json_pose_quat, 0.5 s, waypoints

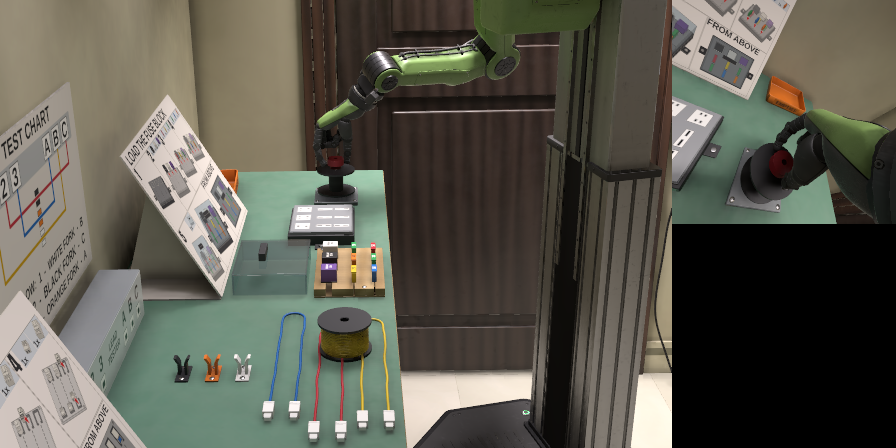R 353 -317 893, -1 0 -100, 87 -49 0, 15, tips -2 26 125, 31 68 125, 6 44 70, -10 41 62. Base. Camera 792 1608 1527, -21 -91 -37, -97 23 -2
{"arm": {"position": [0.353, -0.317, 0.893], "rotation": [0.000, -0.864, -0.504, 0.004], "gripper": 0.015, "thumb": [-0.002, 0.026, 0.125], "index": [0.031, 0.068, 0.125], "middle": [0.006, 0.044, 0.070], "ring": [-0.010, 0.041, 0.062]}, "base": [0.000, 0.000, 0.000]}

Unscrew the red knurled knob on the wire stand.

{"arm": {"position": [0.352, -0.316, 0.894], "rotation": [0.001, -0.865, -0.502, 0.002], "gripper": 0.004, "thumb": [0.017, 0.032, 0.123], "index": [0.016, 0.062, 0.123], "ring": [-0.010, 0.041, 0.063]}, "base": [0.000, 0.000, 0.001]}
